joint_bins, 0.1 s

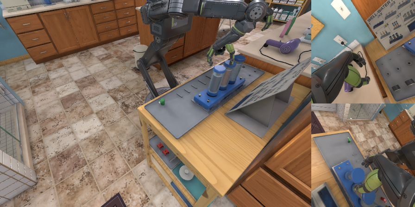R joints 108 13 -115 45 -64 114 1, 564 -196 1021, 19 7 -98, -87 -44 -20, 72, tips 15 3 125, 24 90 125, 6 90 125, -10 40 67, -21 40 59. L joints 104 71 -88 113 74 -73 43, 496 322 1048, 4 0 -100, -100 0 -4, 41, tips 15 -19 124, 23 -74 126, 6 -75 126, -10 -40 66, -22 -39 60. Torso joints 386. Base. Camera 863 -825 1379, -57 43 -70, 63 77 -3

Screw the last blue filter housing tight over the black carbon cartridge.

132 133 128 146 114 120 94 191 128 128 128 128 128 128 128 128 128 128 128 128 128 128 128 128 128 128 128 128 128 128 108 128 128 128 128 128 128 128 128 128 128 128 128 128 128 128 128 128 128 128
